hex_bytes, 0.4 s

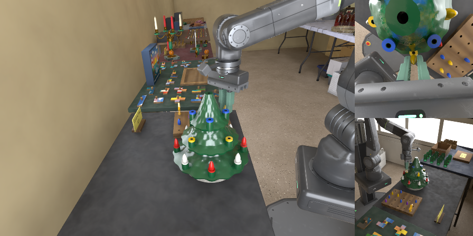R 125 298 553, 0 100 0, -64 0 77, 13. Base. Camera 478, -5 50 86, 100 9 0

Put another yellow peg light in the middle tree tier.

7FE7FD8D2800800800FFF800800800
